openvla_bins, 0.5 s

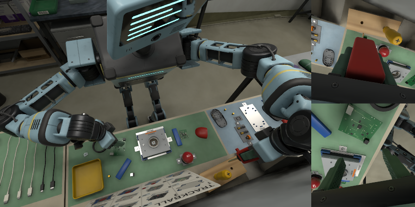R -173 149 642, 28 35 89, -68 -59 44, 72. L 305 157 465, -5 50 86, -92 32 -24, 42. Base. Camera 727, 3 -52 -85

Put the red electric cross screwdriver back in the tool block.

112 133 146 95 73 134 166 141 139 122 128 128 128 66 128 128 128
